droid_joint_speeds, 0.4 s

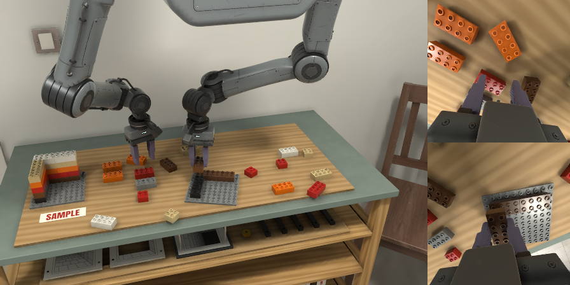R joints 12 8 -72 81 -50 -71 142, 194 47 88, 0 0 -100, -38 -92 0, 31. L joints -3 26 -29 86 -48 -62 96, 306 212 65, 0 0 -100, 34 -94 0, 47. Torso joints 698. Base. Camera -861 287 787, 83 -23 -50, -27 -96 -1

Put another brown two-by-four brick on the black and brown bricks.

[0.07, -0.01, -0.17, -0.16, 0.22, 0.16, -0.08, 1.00, 0.00, 0.00, 0.00, 0.00, 0.00, 0.00, 0.00, 0.51, 0.000, 0.000, 0.000, 0.000]
